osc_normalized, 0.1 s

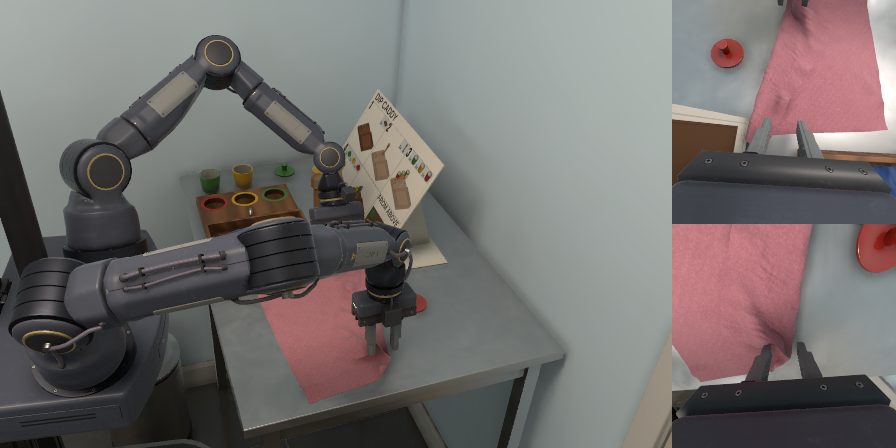R 579 -98 29, 2 -9 -100, 99 14 0, 36. L 546 151 50, 6 -51 -86, -99 -13 1, 36. Base. Camera 323 -946 900, 15 81 -56, 98 -17 2

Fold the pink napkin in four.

[-0.010, -0.007, 0.081, 0.034, 0.004, 0.000, 0.34, -0.017, 0.009, 0.071, 0.048, -0.006, -0.083, 0.35, 0.000, 0.000, 0.000]
